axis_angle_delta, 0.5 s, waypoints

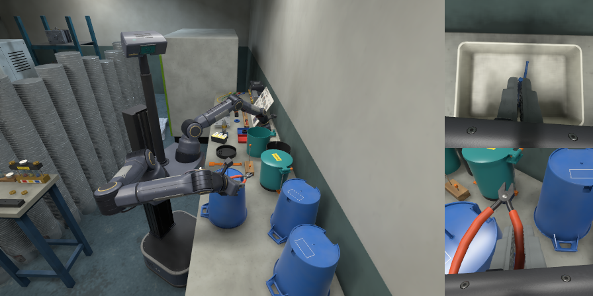R 560 -111 308, 24 80 -55, 96 -27 2, 11. L 393 796 56, 44 21 -87, 44 -90 0, 3. Base. Camera 844 -719 908, -44 72 -54, 85 52 0

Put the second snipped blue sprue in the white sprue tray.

right position: -7.6 -2.8 -2.0; rotation: -0.42 -0.02 0.91 21.9; gripper: 0.0
left position: 0.0 -0.1 -0.1; rotation: 0.59 0.80 0.12 0.3; gripper: 2.5
